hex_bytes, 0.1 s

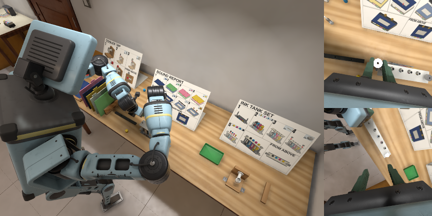R -29 746 519, 0 100 0, 80 0 60, 54. L -140 884 678, 26 90 34, 81 -1 -59, 23. Base. Camera 1037, 0 77 63, 100 1 0

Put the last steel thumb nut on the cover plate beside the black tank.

7477618017FC8017B892A75E84F7DA800800800EC8800800800
